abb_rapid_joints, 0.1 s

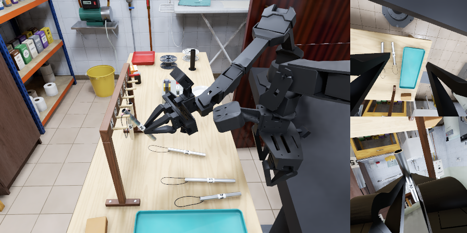R joints 54 47 63 -102 22 110, 544 75 173, 83 51 -24, -52 85 3, 11. L joints 54 4 99 -1 79 55, 281 179 182, 0 4 -100, -3 100 4, 66. Camera 420 500 545, 10 -79 -61, -99 -12 -1
T_ROB_R: MoveAbsJ [54.4,46.7,62.9,-101.7,22.4,110.3], vmax, fine, tool0;
T_ROB_R: g_MoveTo 10.9;
T_ROB_L: MoveAbsJ [53.6,4.1,99.3,-1.5,78.7,55.4], vmax, fine, tool0;
T_ROB_L: g_MoveTo 66.0;

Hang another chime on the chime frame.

T_ROB_R: MoveAbsJ [53.8,50.7,63.4,-121.3,24.1,128.8], vmax, fine, tool0;
T_ROB_R: g_MoveTo 0.9;
